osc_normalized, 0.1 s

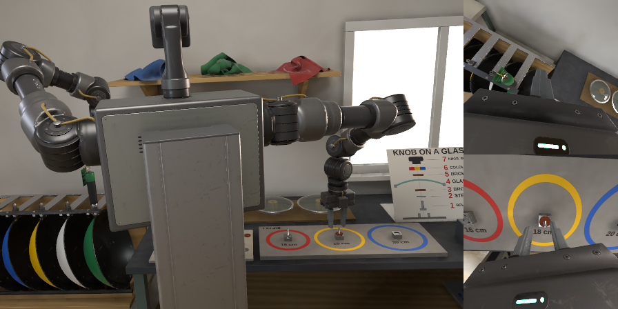R 306 -562 878, 0 0 -100, -4 -100 0, 37. L 632 200 1170, 71 0 -71, 0 -100 0, 0. Base. Camera -852 98 1497, 94 -23 -26, -25 -97 -5

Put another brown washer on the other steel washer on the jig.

[0.033, 0.094, 0.015, 0.000, 0.000, 0.000, 0.33, 0.000, 0.000, 0.000, 0.000, 0.000, 0.000, 0.99, 0.000, 0.000, 0.000]
